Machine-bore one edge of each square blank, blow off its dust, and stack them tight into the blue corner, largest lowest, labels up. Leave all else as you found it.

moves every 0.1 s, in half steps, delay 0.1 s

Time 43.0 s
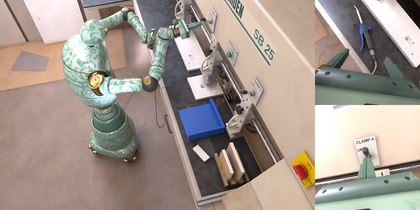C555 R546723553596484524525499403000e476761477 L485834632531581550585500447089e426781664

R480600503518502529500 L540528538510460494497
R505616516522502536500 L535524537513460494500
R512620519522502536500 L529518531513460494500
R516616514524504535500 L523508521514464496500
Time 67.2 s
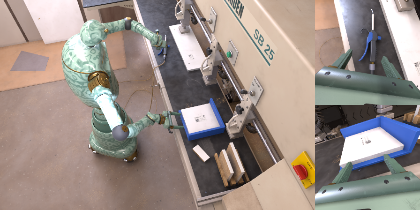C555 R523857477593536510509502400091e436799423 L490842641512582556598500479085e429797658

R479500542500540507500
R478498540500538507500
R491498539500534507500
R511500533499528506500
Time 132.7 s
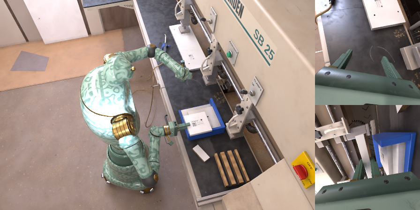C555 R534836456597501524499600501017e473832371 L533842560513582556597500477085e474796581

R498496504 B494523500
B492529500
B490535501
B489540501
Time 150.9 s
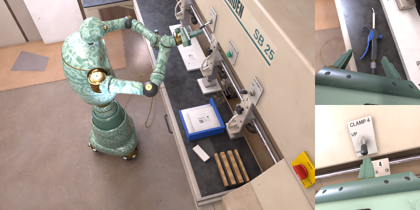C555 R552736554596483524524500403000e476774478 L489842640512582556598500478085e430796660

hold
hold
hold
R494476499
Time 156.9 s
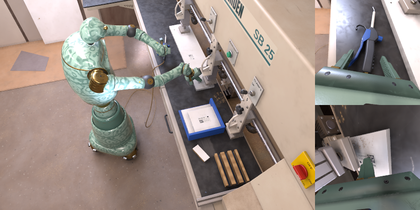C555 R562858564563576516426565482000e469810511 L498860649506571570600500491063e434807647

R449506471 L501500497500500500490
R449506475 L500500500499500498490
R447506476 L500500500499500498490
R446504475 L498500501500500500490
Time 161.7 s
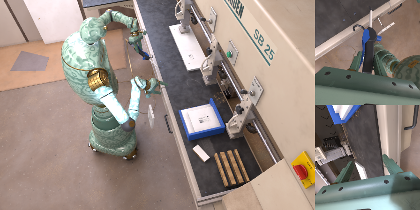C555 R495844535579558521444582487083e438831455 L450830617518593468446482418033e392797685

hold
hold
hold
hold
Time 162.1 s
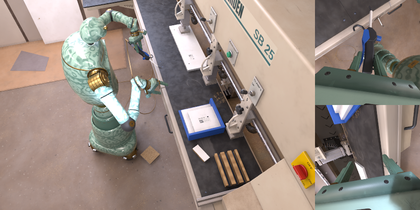C555 R495845535579558520444582487083e438831455 L450830617518593468446482418033e392797685

hold
hold
hold
hold
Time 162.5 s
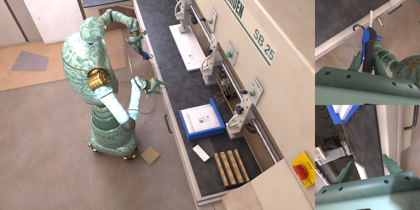C555 R495845535579558520444582487083e439831455 L450830617518593468446482418033e392797685

hold
hold
L514504519507480500500
L529508539513458499500
L536510546517448497500
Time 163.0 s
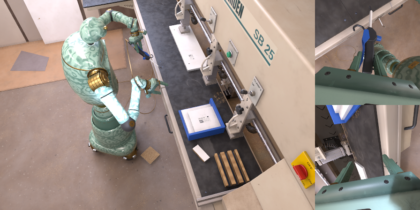C555 R495845535579558520444582487083e439831455 L452830620520594473454485413033e392796685

L536510546516446495500
L538512545516446492500
L538512542515448493500
L539514539514446492500
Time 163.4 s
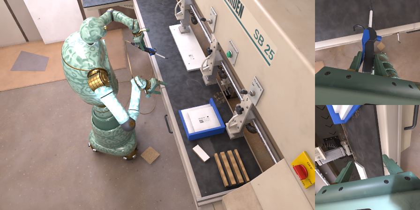C555 R495845535579558520444582486083e439831455 L460833629531595494491497400033e395796684

L540516538514446492500
L542518537513446490500
L545520533513444490500
L545522531513444490500
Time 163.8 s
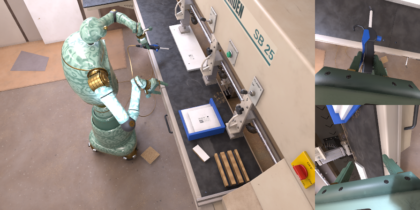C555 R495845535579558520444582486083e439831455 L468836636535593513525504403033e400797682

L547522530511444488500
L547522527511446488500
L548524524513446487500
L546524521513446487500
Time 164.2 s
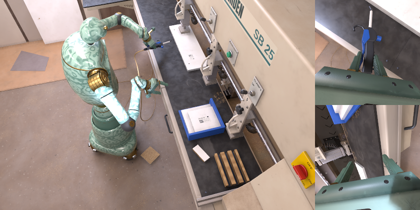C555 R495845535579558520444582486083e439831455 L479842644531588537566508426033e413800674

L544524517513446487500
L544522517515448486500
L543522513517448485500
L541522512518450484500
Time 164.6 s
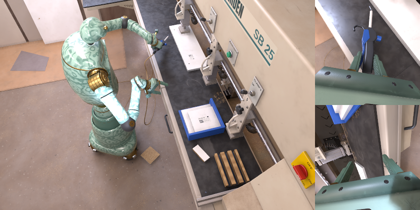C555 R495845535579558520444582486083e439831455 L488847647522581554588507453033e422802666

L537522510517452485500
L528526506514462489500
L518534503509476492500
L510544501507488496500
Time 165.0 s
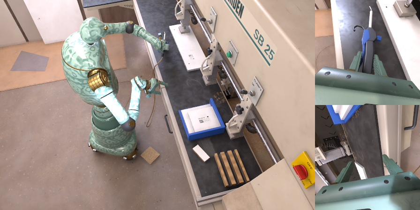C555 R495845535579558520444582487083e439831455 L496853650507572569599501488033e433805651

L503544501
L499530498500500500500
L497510499499500498540
L497500499500500500540
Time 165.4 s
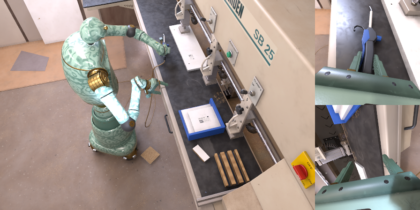C555 R495845535579558520444582486083e439831455 L497860650506571571600500491033e433808649

L499500498500500500540
L500500500500500500517
hold
hold
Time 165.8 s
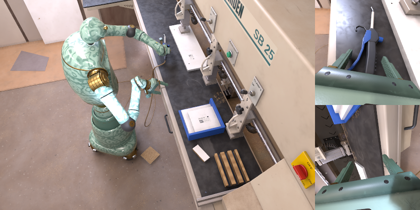C555 R495845535579558520444582487083e439831455 L497860650506571571600500491085e433808649

hold
hold
L499494498
L499472494
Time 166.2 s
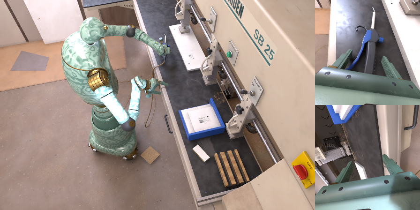C555 R495845535579558520444582487083e439831455 L497860650506571571600500491085e433808649

L496448490498502501500
L488438481491506501500
L479438473483512503500
L470442467477516505500
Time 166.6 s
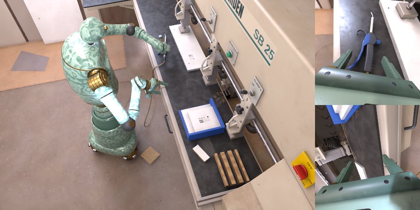C555 R495845535579558520444582487083e439831455 L495850647508574567599500488085e432803654

L469446465477518505500e484460543
L478466476485512502500e492468529
hold
hold
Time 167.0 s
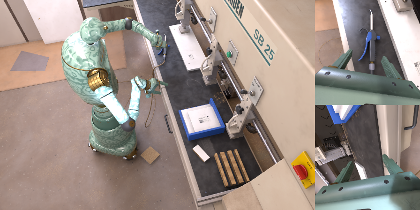C555 R495845535579558520444582486083e439831455 L491841641514581557597499477085e430797660

L500500500498500501500
hold
hold
hold
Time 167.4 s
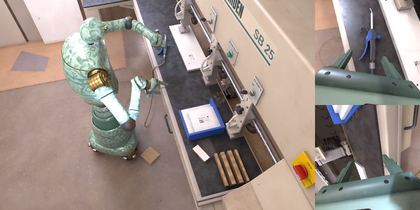C555 R495845535579558520444582487083e439831455 L490841641513582556597500477085e430797660

hold
hold
hold
L531500462492494486500
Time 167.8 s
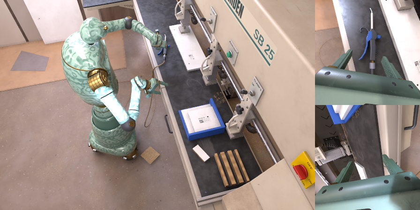C555 R495845535579558520444582487083e439831455 L490841641513582556597500477085e430797660

L562500426482490471469
L577500407478490464500
L579500408478490464460
L579500408476490465472
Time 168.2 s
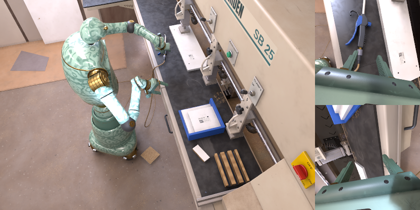C555 R495845535579558520444582487083e439831455 L505842624527585546596476487043e436801648

L577498407474492467460
L578496406473492465474
L578496406472492466500
L578496406470492467500
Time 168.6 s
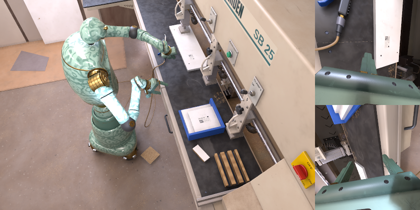C555 R495845535579558520444582487083e439831455 L521842605544584532589454500000e441802635

L577496407470492467500
L575494406471494469500
L570494412472496470500
L546494441480498479500
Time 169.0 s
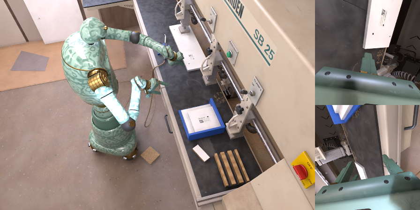C555 R495845535579558520444582486083e439831455 L534842588557579520578440514000e444802623

L517496478
hold
hold
hold
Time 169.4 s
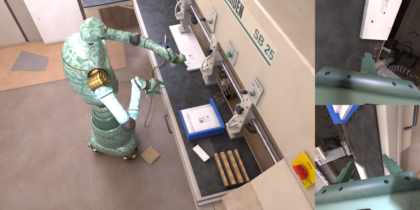C555 R495845535579558520444582486083e439831455 L538841584562577516575436518000e445801617

B500497500
B499492500
B499486500
B498480500
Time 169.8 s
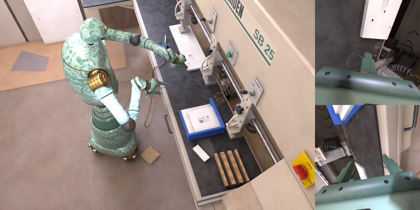C555 R495845533579558520444582486083e439831453 L539841582562577515574436518000e445801616

B498474499
B497469499
B497464499
B497460500
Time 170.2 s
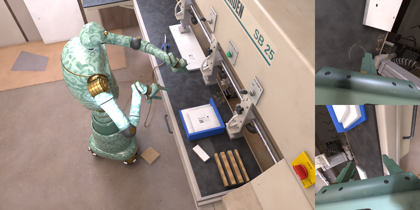C555 R497845522579558520444582487083e440831443 L540841570562577515574436518000e447801606

B497456500
B496452499
B495449499
B495446499
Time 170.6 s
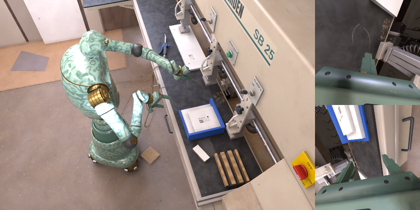C555 R500845500579558520444582487083e444831420 L544841548562577515574436518000e451801582

B496445499
B496445499
B495444499
B495444499
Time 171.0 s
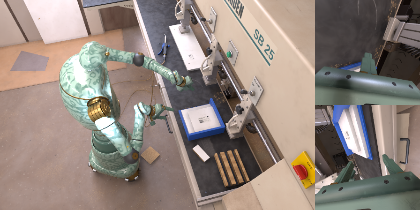C555 R503845479579558520444582487083e446831402 L547841527562577515575436518000e454801565

B495444499
B495445500
B496447500
B496451499
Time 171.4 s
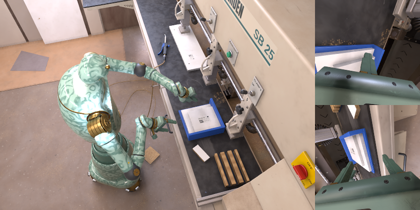C555 R507845456579558520444582487083e449831379 L551841504562577515575436518000e457801542

B496454499
B496458499
B497462500
B497467499
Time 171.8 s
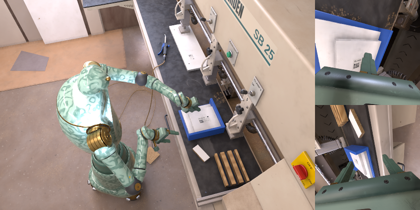C555 R509845437579558520444582487083e452831359 L553841485563577515575436517000e460801522

B498472499
R498498504 B498477500
B499483500
B499489500
